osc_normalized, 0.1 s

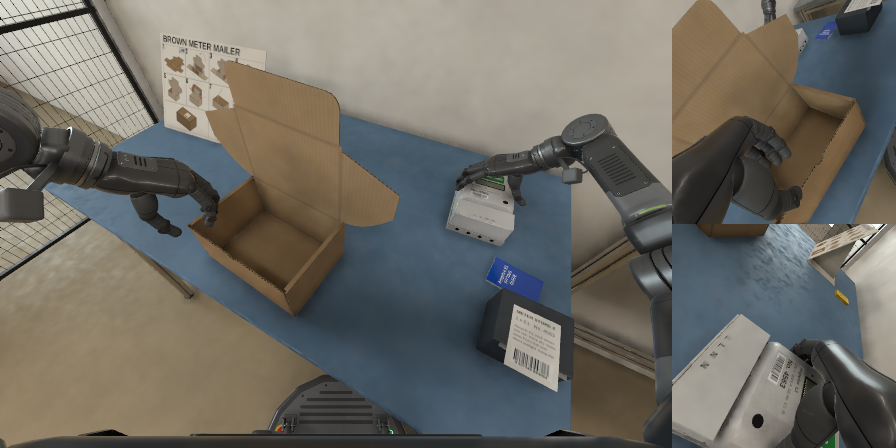R 564 -390 917, 1 2 -100, 43 90 3, 96, tips 15 -36 107, 21 116 118, 4 117 120, -12 116 117, -28 108 100. L 345 236 1072, 0 0 -100, -50 87 0, 35, tips 15 -22 124, 21 -72 125, 4 -72 125, -13 -72 122, -28 -75 109. Base. Head 0 50. Camera 80 0 1403, 62 0 -78, 0 -100 0

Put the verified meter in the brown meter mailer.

[0.000, 0.002, 0.001, 0.000, 0.000, 0.000, -1.00, 0.000, 0.000, 0.000, 0.000, 0.000, 0.000, 0.000, 0.000, 0.000, 0.000, 0.000, 0.000, 0.000, 0.004, -0.006, 0.001, 0.002, -0.001, 0.000, 0.000, 0.000, 0.27, 0.000, 0.000, 0.000, 0.000, 0.000, 0.000, 0.000, 0.000, 0.000, 0.000, 0.000, 0.000, 0.000, 0.000, 0.000, 0.000, 0.000, 0.000, 0.000, 0.000]
